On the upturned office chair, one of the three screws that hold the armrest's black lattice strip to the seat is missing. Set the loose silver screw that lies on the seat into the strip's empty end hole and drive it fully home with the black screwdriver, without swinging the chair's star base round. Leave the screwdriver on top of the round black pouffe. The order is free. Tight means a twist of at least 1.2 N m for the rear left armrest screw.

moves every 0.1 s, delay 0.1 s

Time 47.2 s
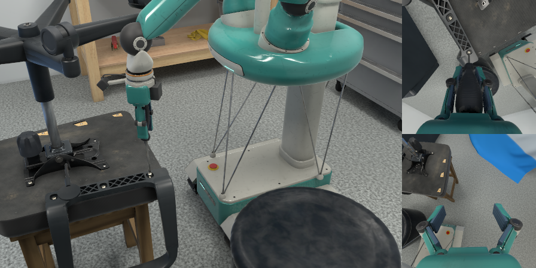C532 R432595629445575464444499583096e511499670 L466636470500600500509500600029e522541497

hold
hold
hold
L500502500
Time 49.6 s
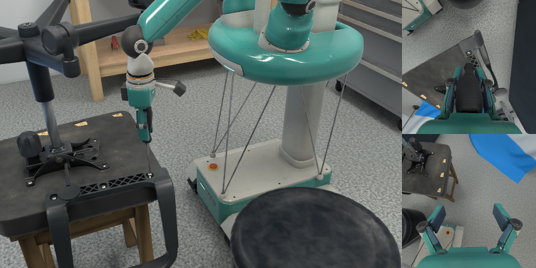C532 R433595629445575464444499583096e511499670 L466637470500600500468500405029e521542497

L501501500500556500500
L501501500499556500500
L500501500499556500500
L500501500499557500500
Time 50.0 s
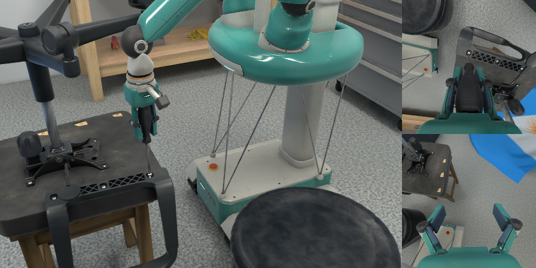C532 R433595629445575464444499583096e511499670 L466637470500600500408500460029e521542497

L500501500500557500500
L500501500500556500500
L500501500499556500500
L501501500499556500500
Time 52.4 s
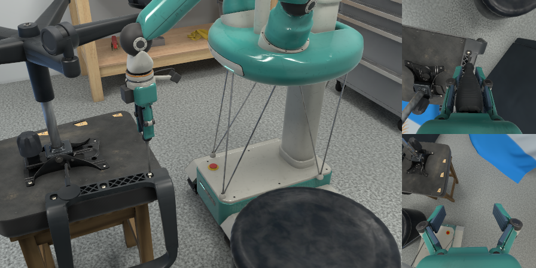C532 R432595629445575464444499583096e511499670 L466636470500600500569500427029e521541497

L500498501499445500500
L500498500499444501500
L500498500500444501500
L500498500500445500500
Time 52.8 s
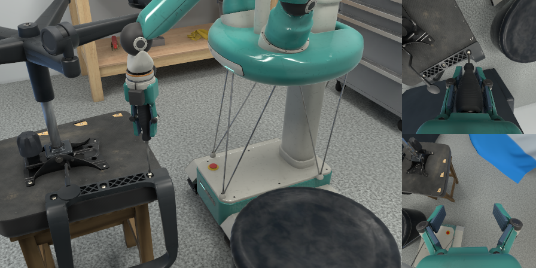C532 R432595629445575464444499583096e511499670 L466636470500600500600500502029e522540497

L500499501500445500500
L500499501500444500500
L501498500500444501500
L501498500500445501500
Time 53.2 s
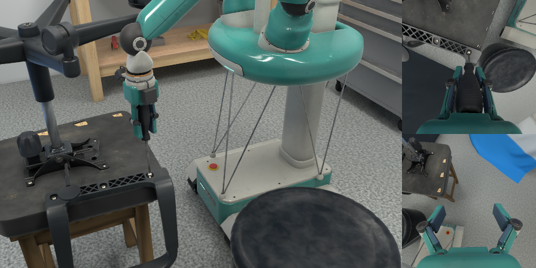C532 R432595629445575464444499583096e511499670 L466636470500600500565500576029e522541497

L500498500500445500500
L500498500500444500500
L500498500500448500500
L500498500500468500500
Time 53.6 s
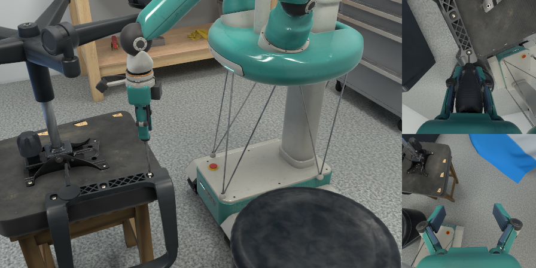C532 R432595629445575464444499583096e511499670 L466636470500600500490500599029e522541497

L500499500500489500500
hold
hold
L500502501
L500505501500504500500
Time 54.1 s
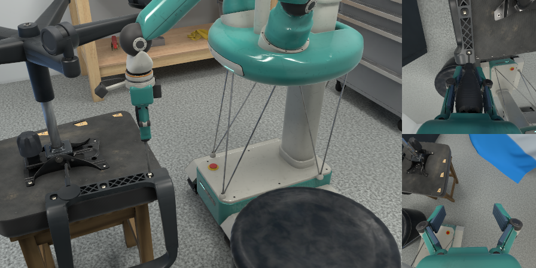C532 R432595629445575464444499583096e511499670 L466636470500600500480500598029e521541497

L501504501500523500500
L501501500500543500500
L501501500500553500500
L501501500500556500500
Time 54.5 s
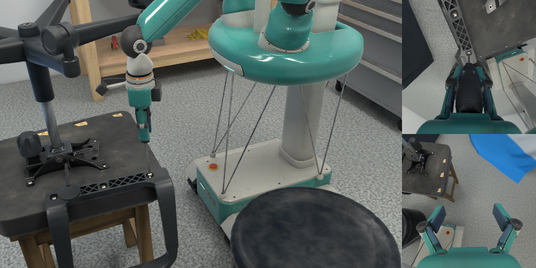C532 R433595629445575464444499583096e511499670 L466637470500600500513500599029e521542497

L501501500500556500500
L501501500500556500500
L501501500499556500500
L501501500499556500500
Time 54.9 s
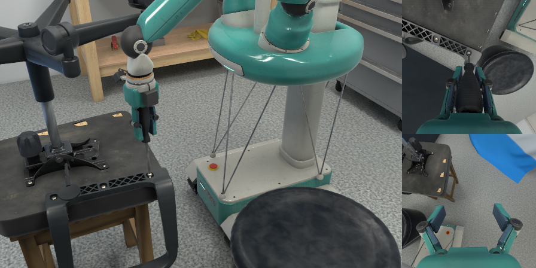C532 R433595629445575464444499583096e511499670 L466637470500600500588500548029e521541497

L501501500500556500500
L501501500500556500500
L501501500499556500500
L501501500499556500500
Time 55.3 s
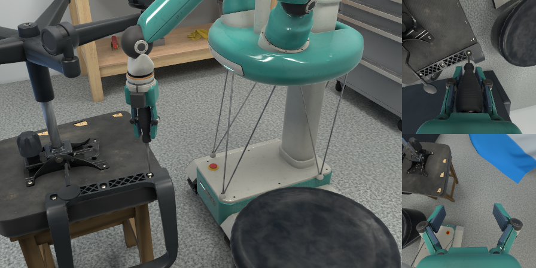C532 R433595629445575464444499583096e511499670 L466637470500600500597500477029e521541497

L501501499500556499500
L500501499500556499500
L501501500499556500500
L501501500499556500500
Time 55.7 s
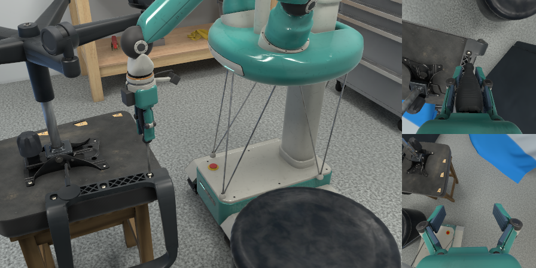C532 R433595629445575464444499583096e511499670 L466637470500600501539501408029e521541497

L500501500499556500500
L500501500500556499500
L500501500500556499500
L500501500500556500500
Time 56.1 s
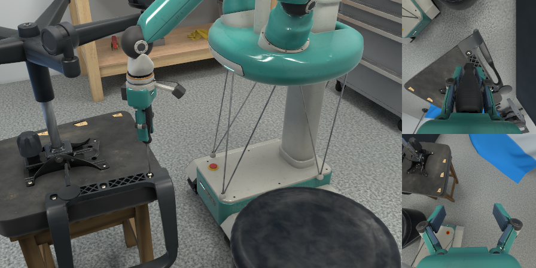C532 R433595629445575464444499583096e511499670 L466637469500600500458500409029e521542497

L501501500499556500500
L501501500499556500500
L500501500500556500500
L500501500500556499500
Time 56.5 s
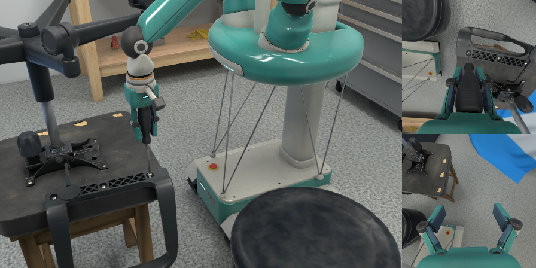C532 R433595629445575464444499583096e511499670 L466637469500600500404500471029e521542497

L500501501499556500500
L501501501499556500500
L501501501500556500500
L501500500500552499500
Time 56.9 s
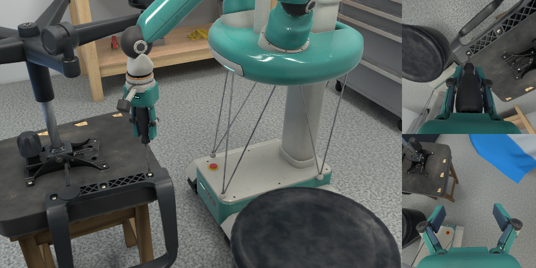C532 R433595629445575464444499583096e511499670 L466637470500600500414500552029e521542497

L501497500500532500500
L501493500500508500500
L500493500500479500500
L500496500500456500500
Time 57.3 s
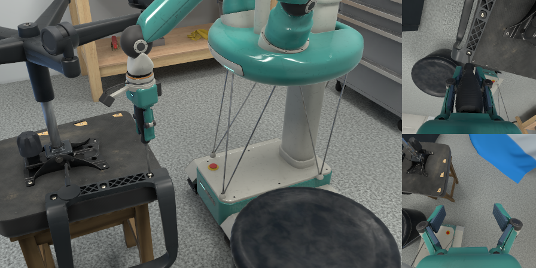C532 R432595629445575464444499583096e511499670 L466636470500600500435500576029e521541497

L500498500500446500500
L500498500500445500500
L501498500499445500500
L501498500499445500500
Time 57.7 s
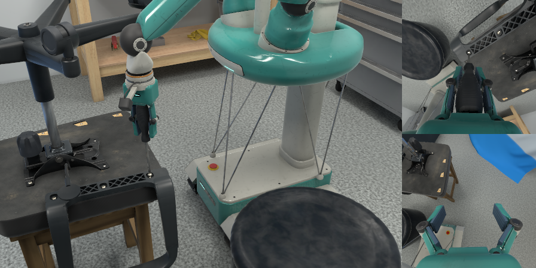C532 R432595629445575464444499583096e511499670 L466636470500600500400500507029e521541497

L501498500500445500500
L501498500500444500500
L501499500500444500500
L500499501500445500500
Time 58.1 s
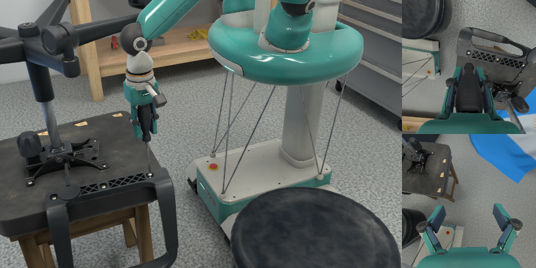C532 R432595629445575464444499583096e511499670 L466636469500600500428500431029e521541497

L501498500500445500500
L501498500500445501500
L501498500500444501500
L501498501500444500500
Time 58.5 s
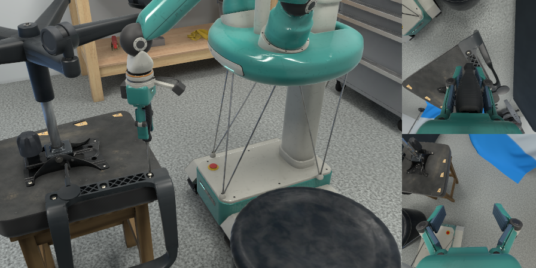C532 R432595629445575464444499583096e511499670 L466636469500600500502500400029e522541497

L500499501500445500500
L500499501500445500500
L501498501500444500500
L501498501500444500500
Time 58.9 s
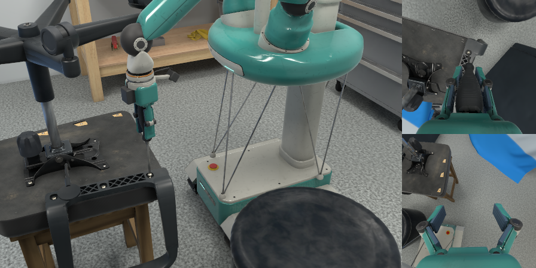C532 R432595629445575464444499583096e511499670 L466636470500600500576500435029e522541497

L500498501500445500500
L500499500500445501500
L500498500500445501500
L500498500500445500500
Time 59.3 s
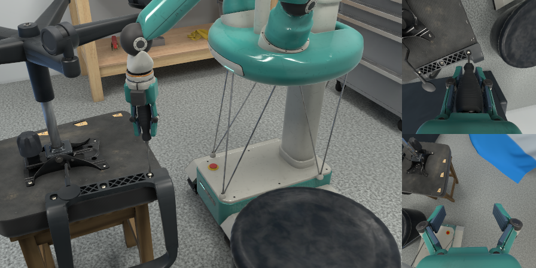C532 R432595629445575464444499583096e511499670 L466636470500600500599500513029e522540497

L500498501500444500500
L500499501500444500500
L500498500500445500500
L500498500500445500500
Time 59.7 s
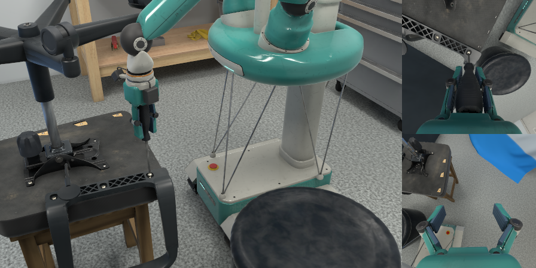C532 R432595629445575464444499583096e511499670 L466636470500600500557500582029e521541497

L500498500499444500500
L500499500499448500500
L500499500500468501500
L500498500500489501500
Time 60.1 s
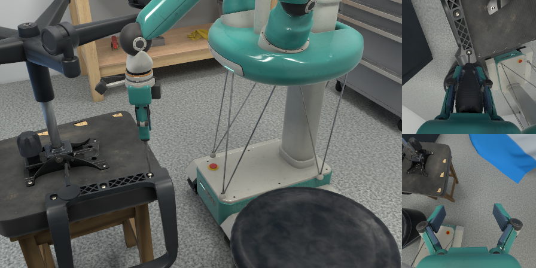C532 R432595629445575464444499583096e511499670 L466636470500600500484500599029e521541498

L500498500500498500500
hold
hold
L501502501
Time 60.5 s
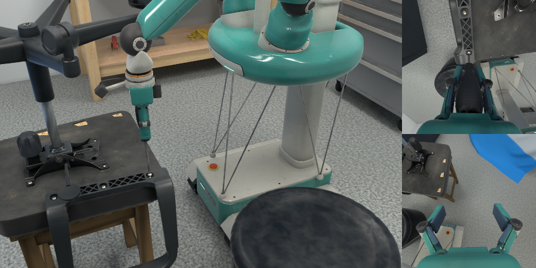C532 R432595629445575464444499583096e511499670 L466636470500600500480500598029e521541498

L502506501500504500500
L502504501500523500500
L502501500500544500500
L501501500500554500500
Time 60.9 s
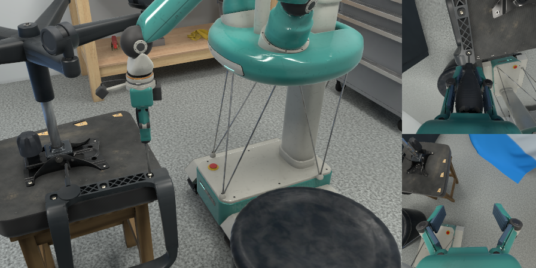C532 R433595629445575464444499583096e511499670 L466637470500600500503500600029e521541497

L501501500500556499500
L501501500500556499500
L501501499500556500500
L501501499500556500500
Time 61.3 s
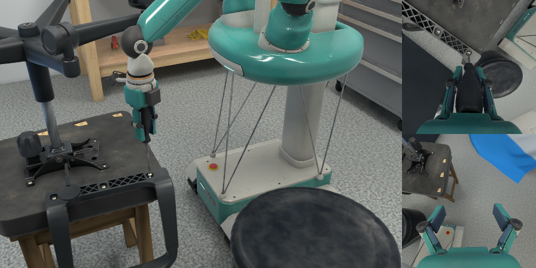C532 R432595629445575464444499583096e511499670 L466637470500600500576500565029e521541497

L501501500499556500500
L501501500499556500500
L501501499499556499500
L500501499500556499500
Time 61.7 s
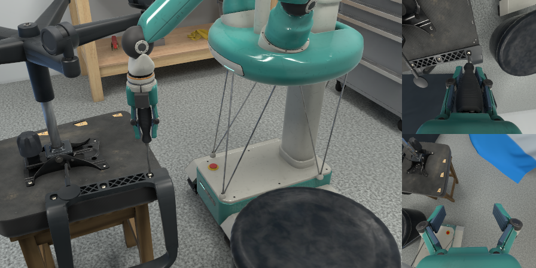C532 R433595629445575464444499583096e511499670 L466637470499600500599501488029e521541497

L500501499500556500500
L500501500499556500500
L500501500499556500500
L500501500499557500500
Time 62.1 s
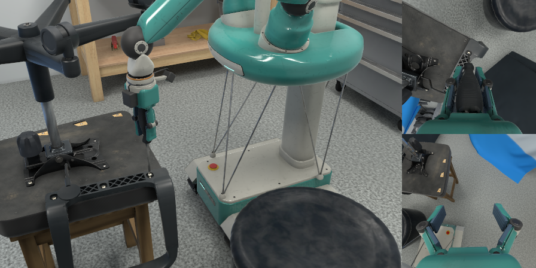C532 R433595629445575464444499583096e511499670 L466637470500600500558500418029e521542497

L500501500500556500500
L500501500500556500500
L500501500500556500500
L500501500499556500500
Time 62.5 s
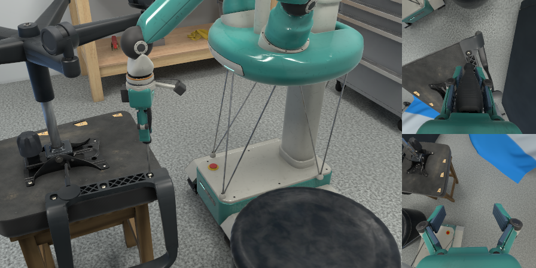C532 R433595629445575464444499583096e511499670 L466638469500600501478500403029e521542497

L500501500499556500500
L500501500499556500500
L500501501499556500500
L500501501499556500500
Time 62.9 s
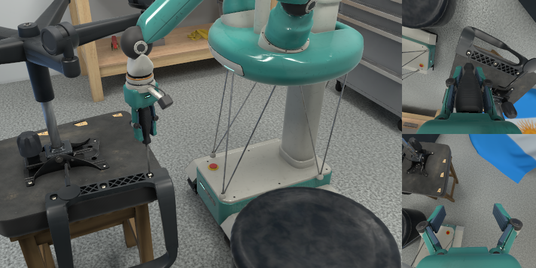C532 R433595629445575464444499583096e511499670 L466638470500600500413500451029e521542497

L500501500500557499500
L501501500500557499500
L501501501499556500500
L501501501499556500500
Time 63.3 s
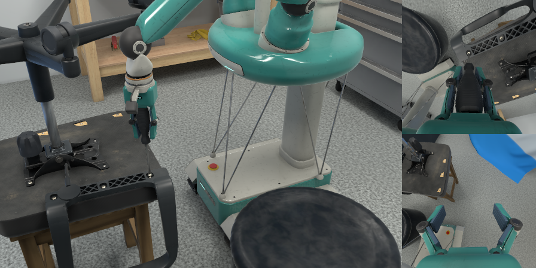C532 R432595629445575464444499583096e511499670 L466638470500600501403500522029e521542497

L501500500500552500500
L501497500500533500500
L501493500500508500500
L500493500500479500500
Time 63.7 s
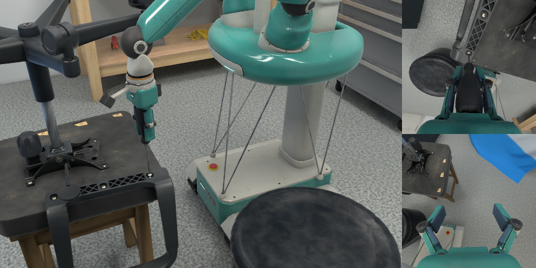C532 R432595629445575464444499583096e511499670 L466638470500600500439500579029e521541497

L500496500500456500500
L500498500500447500500
L500498500500445500500
L500498500500445500500
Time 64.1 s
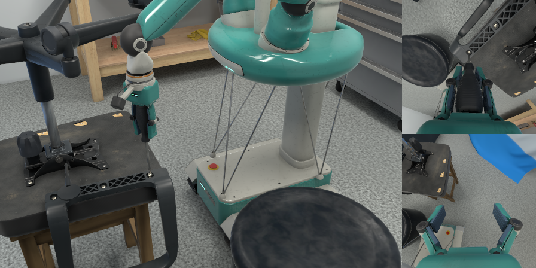C532 R432595629445575464444499583096e511499670 L466636470500600500404500528029e521541497

L500498500500445500500
L501499499500445500500
L501498499500444500500
L501498500500444500500
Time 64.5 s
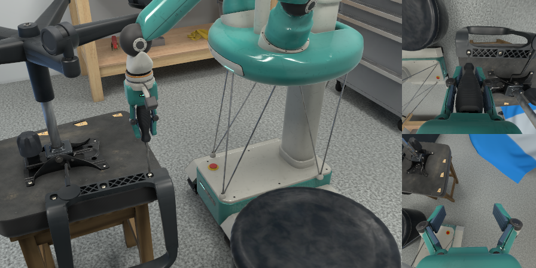C532 R432595629445575464444499583096e511499670 L466636469500600500415500448029e521541497

L500498500499445500500
L500499500499445500500
L501499500500445500500
L501498500500444500500
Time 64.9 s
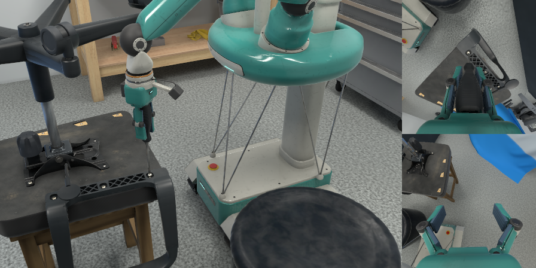C532 R432595629445575464444499583096e511499670 L466636469500600500482500402029e521541497

L501498500500444500500
L501498501500445501500
L501498501500445501500
L501498500500444500500
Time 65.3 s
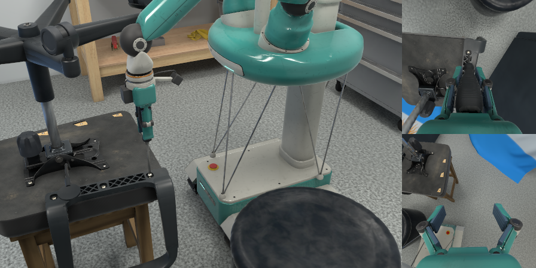C532 R432595629445575464444499583096e511499670 L466636469500600500561500420029e522541497

L501499501500444500500
L501499501500445500500
L500498501500445501500
L500498501500445501500
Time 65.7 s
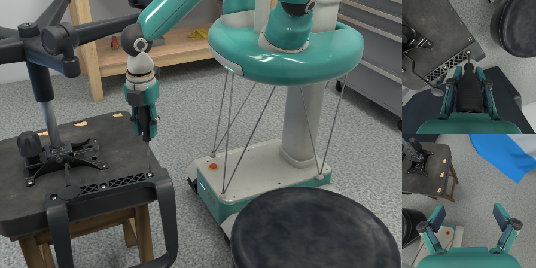C532 R432595629445575464444499583096e511499670 L466636470500600500600500492029e522541497

L501498501500445500500
L501498501500444500500
L500498501500444500500
L500498501500445500500
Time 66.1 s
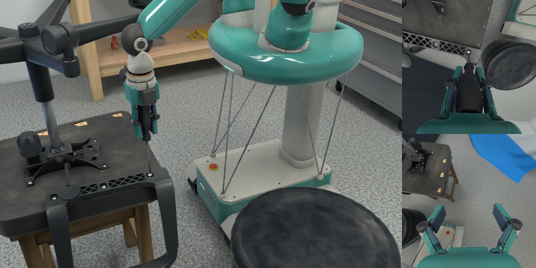C532 R432595629445575464444499583096e511499670 L466636470500600500580500561029e522540497

L500499500500445500500
L500499500500444501500
L500498500500448501500
L500498500500468500500
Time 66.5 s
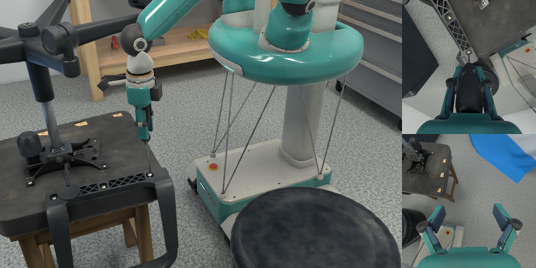C532 R432595629445575464444499583096e511499670 L466636470500600500508500600029e522541497

hold
L500499501500498500500
hold
hold
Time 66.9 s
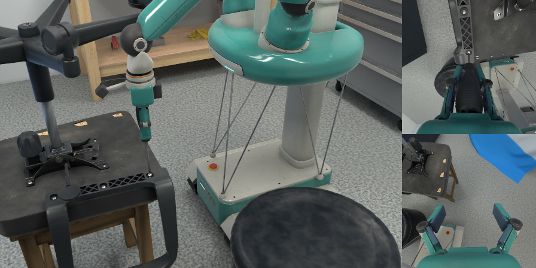C532 R432595629445575464444499583096e511499670 L466636470500600500479500598029e521541497

L500502500
L500505500500504500500
L500504500500523500500
L501501500500544500500
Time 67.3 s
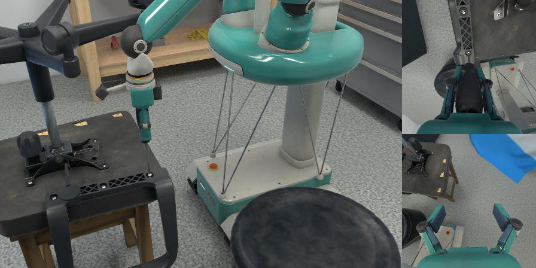C532 R432595629445575464444499583096e511499670 L466638470500600500486500599029e521542497

L501501500500554500500
L501501500500556500500
L501501500500556500500
L502501500500556500500
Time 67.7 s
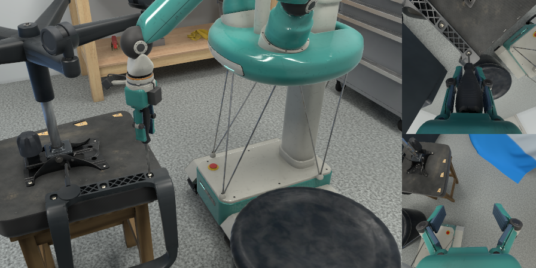C532 R433595629445575464444499583096e511499670 L466638470500600500561500580029e521542497

L501501500500556500500
L501501500499556500500
L501501500499556500500
L501501499500556500500
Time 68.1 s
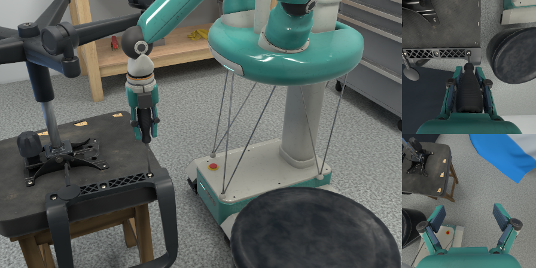C532 R433595629445575464444499583096e511499670 L466638470500600500600500508029e521541497

L501501499500556500500
L500501499499556500500
L500501500499556500500
L500501500499556500500
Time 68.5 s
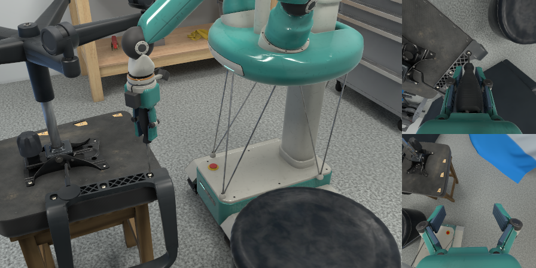C532 R433595629445575464444499583096e511499670 L466638470500600500580501440029e521542497

L500501500500556500500
L500501499500556500500
L500501500500556500500
L500501500499556500500
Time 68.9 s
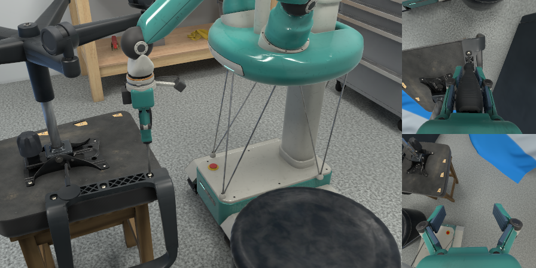C532 R433595629445575464444499583096e511499670 L466638469500600501509501400029e521542497

L500501500499556500500
L500501500500556500500
L500501500500556500500
L500501501499556500500
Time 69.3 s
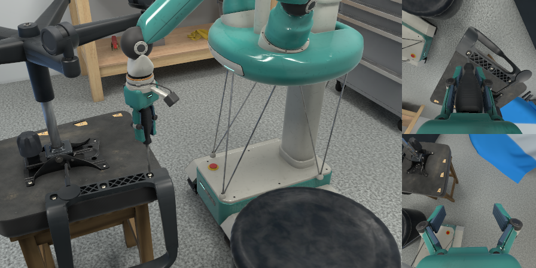C532 R433595629445575464444499583096e511499670 L466638469500600501425500434029e521542497

L500501501499556500500
L500501500500556500500
L500501500500556500500
L501501501499556500500
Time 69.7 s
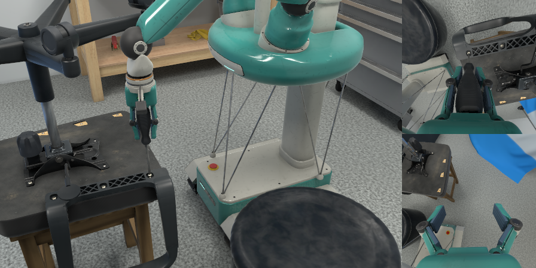C532 R433595629445575464444499583096e511499670 L466638469500600501401500511029e521542497

L501501501499557500500
L501500500500553500500
L500497500500533500500
L500493500500508500500
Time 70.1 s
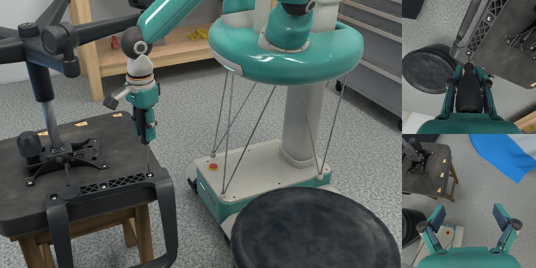C532 R432595629445575464444499583096e511499670 L466638470500600500437499578029e521542497

L500493500500479500500
L501496500500456500500
L501498500500447500500
L500498499500445500500
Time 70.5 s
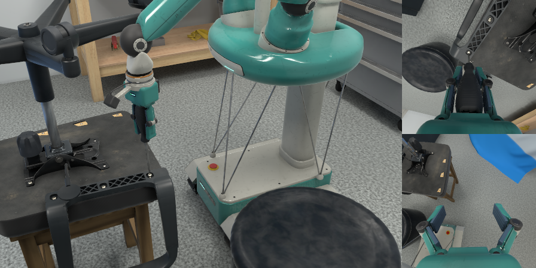C532 R432595629445575464444499583096e511499670 L466636470500600500412500547029e521541497

L500498499500445500500
L501498500500445500500
L501498500500444500500
L501498500500444500500
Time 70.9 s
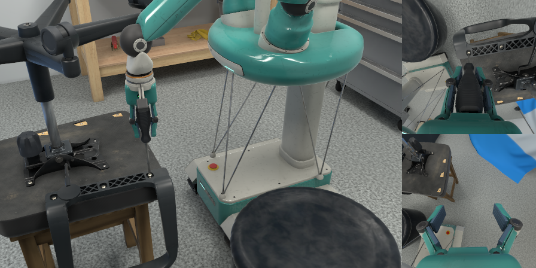C532 R432595629445575464444499583096e511499670 L466636469500600500406500467029e521541497

L501499500500445500500
L501499500500445500500
L501498500500445500500
L501498501500444500500
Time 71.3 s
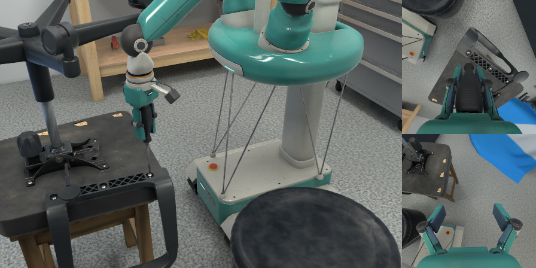C532 R432595629445575464444499583096e511499670 L466636469500600500452500412029e522541497

L501498501500444500500
L500498501500445500500
L500498501500445500500
L501499501500445500500
